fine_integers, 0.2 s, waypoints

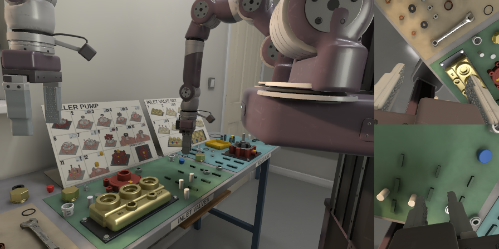R 357 -262 105, 1 0 -100, 11 -99 1, 34. L 506 237 286, 0 0 -100, 36 -93 0, 94. Base. Camera 138 557 378, 26 -95 -20, -96 -27 5
35675,-26247,10501,31318,1658,129,3354,50647,23693,28556,-30857,-5787,1,9400,0,0,0

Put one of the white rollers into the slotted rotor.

35418,-20774,9161,31370,1918,63,3354,50633,23691,28559,-30872,-5790,17,9400,8,15,0
